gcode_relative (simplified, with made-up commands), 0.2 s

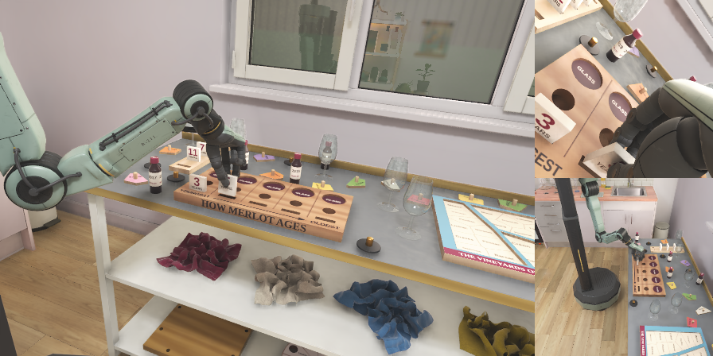R 339 -439 81, -3 -20 -98, 94 -35 4, 6, tips 20 42 148, 31 67 150, 8 68 150, -14 52 68. Base. Camera -503 -514 436, 92 -3 -38, 0 -100 8

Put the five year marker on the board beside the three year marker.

G91 G1 X0.7 Y-0.7 Z-7.1 A0.0 B0.0 C-0.3 S0.0
